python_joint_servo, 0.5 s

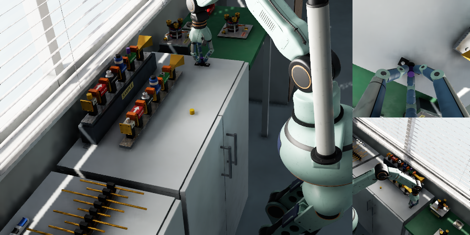R joints 36 42 77 6 55 -39, 471 -352 33, 0 0 -100, 100 -1 0, 13, tips 0 -15 147, 12 7 147, -13 7 147. Torso joints 272. Base. Camera -125 1326 1002, 33 -74 -58, -93 -35 -9
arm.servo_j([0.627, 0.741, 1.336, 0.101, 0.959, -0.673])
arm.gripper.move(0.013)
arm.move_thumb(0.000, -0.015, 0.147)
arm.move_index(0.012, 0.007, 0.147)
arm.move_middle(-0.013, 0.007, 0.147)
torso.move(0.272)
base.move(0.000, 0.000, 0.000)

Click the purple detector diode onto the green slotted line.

arm.servo_j([0.629, 0.725, 1.332, 0.100, 0.978, -0.672])
arm.gripper.move(0.000)
arm.move_thumb(0.000, -0.005, 0.142)
arm.move_index(0.000, 0.000, 0.140)
arm.move_middle(-0.002, 0.001, 0.140)
